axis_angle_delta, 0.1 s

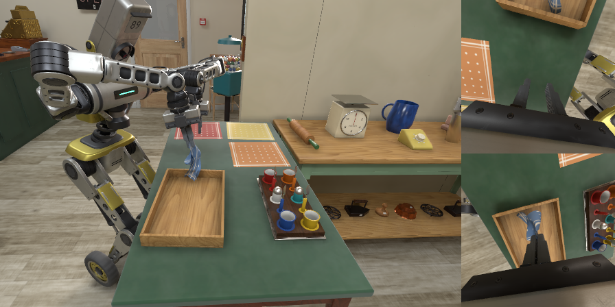R 458 -70 175, 21 11 -97, 86 44 24, 2. L 360 98 143, 0 0 -100, -89 -45 0, 31. Base. Camera 909 -700 543, -38 80 -46, 89 45 4

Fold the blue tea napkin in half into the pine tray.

right position: 0.4 -1.4 -0.9; rotation: 0.59 -0.81 0.00 2.1; gripper: 0.0
left position: 0.0 0.0 0.0
base: 0.0 0.0 0.0
